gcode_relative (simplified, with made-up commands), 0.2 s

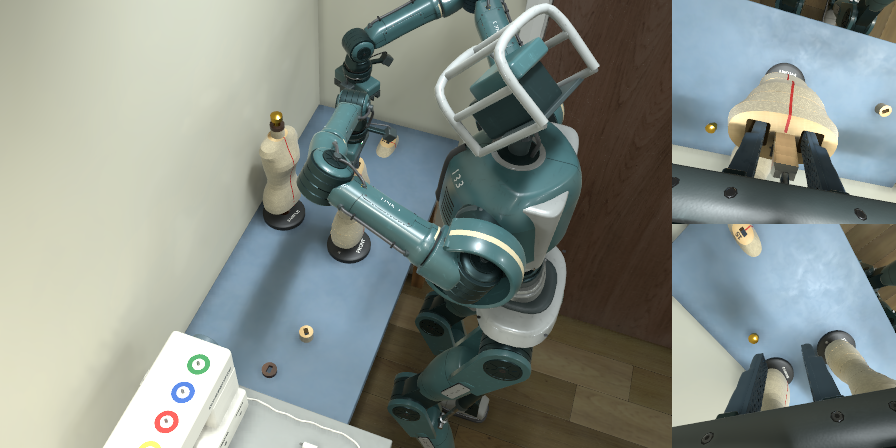R 441 -291 291, 0 -1 -100, -91 42 0, 38. L 388 -100 287, 0 0 -100, 0 100 0, 38. Base. Camera 14 1032 1567, 21 -59 -78, -94 -34 0

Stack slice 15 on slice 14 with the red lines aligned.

T1 G91 G1 X-1.0 Y0.2 Z-0.1 A0.0 B0.0 C0.0 S65.7
T2 G91 G1 X0.0 Y0.1 Z1.7 A0.0 B0.0 C0.0 S44.2
